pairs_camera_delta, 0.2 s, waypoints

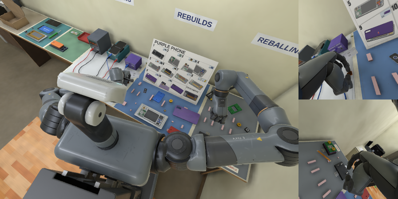R 353 91 768, -1 53 85, -6 85 -53, 6, tips 17 30 107, 25 63 109, 6 44 75, -13 40 67. L -159 -123 1037, -1 53 85, -15 84 -53, 0, tips 17 -34 108, 25 -56 109, 6 -44 67, -13 -41 59. Base. Camera 843, 1 -52 -85

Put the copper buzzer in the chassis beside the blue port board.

R: position x=+0 y=+0 z=+0 grip=+1 thumb thumb_x=+0 thumb_y=+0 thumb_z=+1 index index_x=+0 index_y=+0 index_z=+0 middle middle_x=+0 middle_y=+0 middle_z=+0 ring ring_x=+0 ring_y=+0 ring_z=+0 | L: position x=+17 y=+15 z=-24 rotation rx=-0.3 ry=+8.2 rz=+12.4 thumb thumb_x=+1 thumb_y=-5 thumb_z=-2 index index_x=+0 index_y=+4 index_z=-2 middle middle_x=+0 middle_y=+0 middle_z=-2 ring ring_x=+0 ring_y=+0 ring_z=+0 | base forward=+0 left=+0 turn_left=+0.0
